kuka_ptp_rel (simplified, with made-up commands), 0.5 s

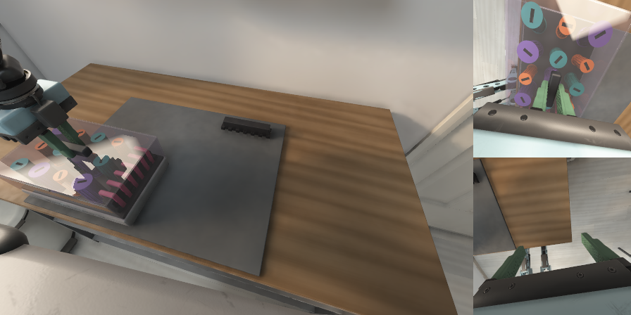R joints 14 133 42 112 134 -88 44, 410 -282 1084, 0 0 -100, 0 -100 0, 110. L joints 131 82 -88 121 -83 98 -54, 404 404 914, 0 -1 -100, 100 -7 0, 18. Torso joints 326. Base. Head 11 52. Camera 212 15 1219, 60 12 -79, 20 -98 0

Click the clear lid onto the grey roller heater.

R: PTP_REL {A1 -0.19, A2 0.23, A3 0.07, A4 -0.23, A5 0.06, A6 0.03, A7 -0.05}
L: PTP_REL {A1 -0.75, A2 0.18, A3 0.12, A4 -0.24, A5 -0.27, A6 -0.66, A7 -0.48}
L: GRIP(0.2)
